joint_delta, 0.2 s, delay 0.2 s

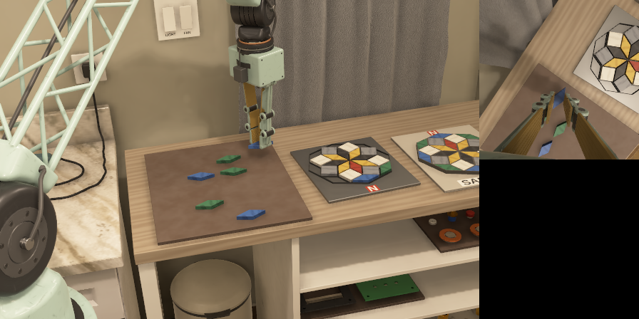R joints -32 51 87 0 41 27, 784 465 68, 1 0 -100, 9 -100 0, 25. Torso joints 151. Camera -43 -733 792, 47 74 -48, 83 -56 -6

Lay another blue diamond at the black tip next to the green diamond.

R531504466500534289496
